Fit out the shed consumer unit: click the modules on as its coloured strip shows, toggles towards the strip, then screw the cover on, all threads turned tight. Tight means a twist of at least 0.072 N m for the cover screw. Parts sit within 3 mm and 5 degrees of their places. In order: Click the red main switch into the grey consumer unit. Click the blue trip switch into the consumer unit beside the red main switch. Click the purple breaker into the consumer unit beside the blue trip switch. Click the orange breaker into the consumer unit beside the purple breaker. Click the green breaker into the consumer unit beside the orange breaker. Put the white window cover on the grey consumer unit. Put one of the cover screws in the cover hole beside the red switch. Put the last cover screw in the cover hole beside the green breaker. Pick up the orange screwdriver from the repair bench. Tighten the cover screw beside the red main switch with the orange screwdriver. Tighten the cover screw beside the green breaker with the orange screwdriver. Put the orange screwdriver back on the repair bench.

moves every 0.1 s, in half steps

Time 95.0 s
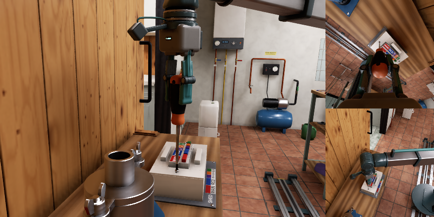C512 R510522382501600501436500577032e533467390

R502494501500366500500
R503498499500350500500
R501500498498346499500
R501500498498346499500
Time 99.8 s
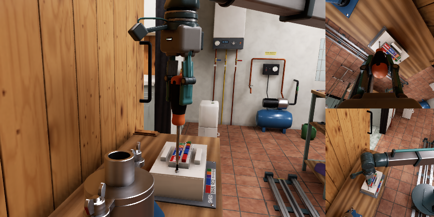C512 R510522382500600501444500583032e533468390

hold
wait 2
R499502497
R499496497500496500500
R501494498500456500500
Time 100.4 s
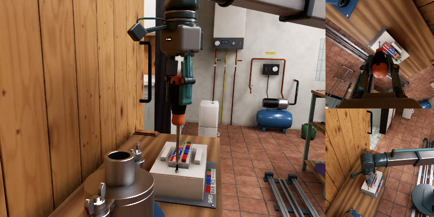C512 R510522382501600501445500583032e533468390

R500492500500406500500
R502494501500368500500
R500498500500350500500
R500500500500346500500
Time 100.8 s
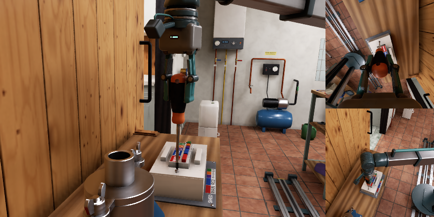C512 R510521382500600501408500539032e533467390

R500500500498344499500
R502500501498344499500
R500500500498344499500
R500500500500344500500
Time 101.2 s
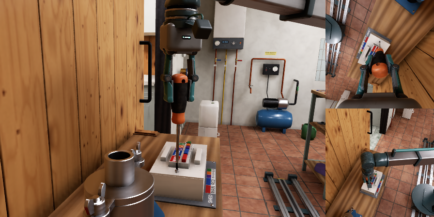C512 R510521382500600500410500456032e534467390

R500500500500344500500
R500500500500344500500
R502500501500344500500
R502500501498344499500
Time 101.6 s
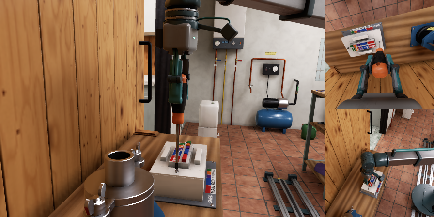C512 R510521382500600500475500403032e534467390

R502500501498344499500
R500500500498344499500
R499500502499344502500
R499500502499344502500
